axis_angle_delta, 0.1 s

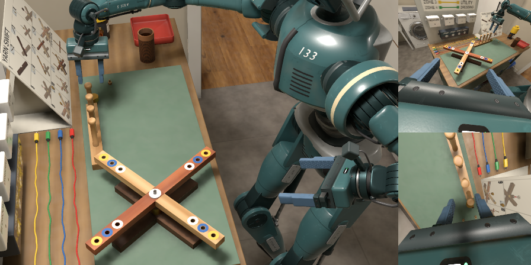R 562 -341 164, 7 10 -99, 97 -25 4, 47. L 297 346 330, 64 -66 -39, -75 -66 -12, 110. Base. Camera 770 1024 1221, -27 -68 -69, -93 37 0

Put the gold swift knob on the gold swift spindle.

right position: -0.2 -4.8 -1.5; rotation: -0.80 0.44 0.41 6.0
left position: 0.0 0.0 0.0
base: 0.0 0.0 0.0
